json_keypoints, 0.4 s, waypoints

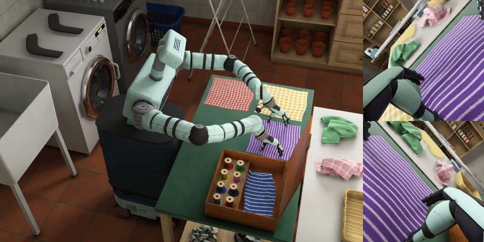R 722 -107 21, 0 1 -100, 100 0 0, 80, tips 12 -8 104, 18 83 106, 3 87 106. L 721 98 20, 1 0 -100, -100 -1 -1, 81, tips 12 7 104, 18 -86 105, 3 -86 105. Base. Camera 791 -1501 1550, -25 67 -69, 95 30 -5
{"right": {"points": [721.4, -108.6, 140.7, 671.4, -107.3, 20.7, 771.8, -107.7, 20.8], "thumb": [12.0, -8.4, 103.9], "index": [18.2, 82.8, 106.2], "middle": [3.0, 86.6, 105.8]}, "left": {"points": [719.6, 98.7, 139.9, 670.4, 97.7, 19.4, 771.0, 98.6, 20.4], "thumb": [11.8, 7.1, 104.2], "index": [18.5, -86.4, 105.0], "middle": [3.2, -86.3, 105.2]}, "base": [0.0, 0.0, 0.000]}

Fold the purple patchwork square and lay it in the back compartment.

{"right": {"points": [721.4, -108.6, 137.4, 671.3, -107.3, 17.4, 771.8, -107.6, 17.5], "thumb": [12.5, -7.8, 104.6], "index": [17.5, 85.8, 105.2], "middle": [3.2, 86.8, 105.5]}, "left": {"points": [719.6, 98.6, 136.6, 670.7, 97.6, 16.1, 770.7, 98.5, 17.0], "thumb": [12.0, 7.2, 104.1], "index": [17.8, -86.3, 105.1], "middle": [3.2, -86.4, 105.1]}}
